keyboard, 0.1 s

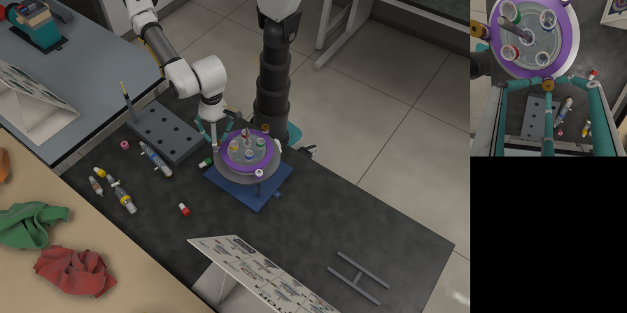R -82 951 709, 0 100 0, -85 0 -52, 35, tips 0 -24 200, 20 12 199, -20 12 200. Base. Camera 1130, -2 82 57, 100 2 0

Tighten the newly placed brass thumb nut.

> x9 thumb 0 2 0 index -2 -2 0 middle 2 -1 0
